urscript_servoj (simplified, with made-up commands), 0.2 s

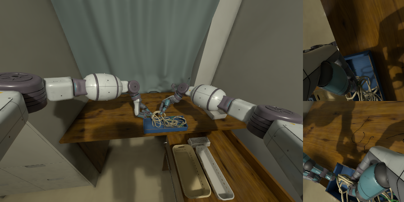R joints 91 35 -85 68 -62 68 -153, 758 -69 217, -68 52 -52, 72 37 -58, 0, tips 22 46 154, 27 64 155, 9 56 79. L joints 109 32 -109 85 119 -65 156, 740 15 222, 9 -81 -58, 47 -48 74, 0, tips 18 -53 153, 25 -64 155, 8 -56 79. Torso joints 519. Base. Head 0 36. Camera 174 0 749, 81 0 -58, 0 -100 0
right: servoj([1.5893, 0.6057, -1.4750, 1.1891, -1.0773, 1.1911, -2.6685])
right: rq_move(255)
right: set_thumb([0.022, 0.046, 0.154])
right: set_index([0.027, 0.064, 0.155])
right: set_middle([0.009, 0.056, 0.079])
left: servoj([1.9108, 0.5628, -1.9010, 1.4781, 2.0687, -1.1423, 2.7285])
left: rq_move(255)
left: set_thumb([0.018, -0.053, 0.153])
left: set_index([0.025, -0.064, 0.155])
left: set_middle([0.008, -0.056, 0.079])
set_torso([0.519])
set_base([0.000, 0.000, 0.0000])
set_head([0.0017, 0.6206])

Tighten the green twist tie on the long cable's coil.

right: servoj([1.5890, 0.6054, -1.4747, 1.1881, -1.0768, 1.1913, -2.6695])
right: set_thumb([0.023, 0.062, 0.148])
right: set_index([0.028, 0.049, 0.149])
left: servoj([1.8672, 0.5333, -1.8620, 1.3619, 2.2336, -1.2619, 2.8154])
left: set_thumb([0.025, -0.085, 0.139])
left: set_index([0.031, -0.034, 0.140])
left: set_middle([0.009, -0.056, 0.079])
set_base([0.000, 0.000, 0.0004])
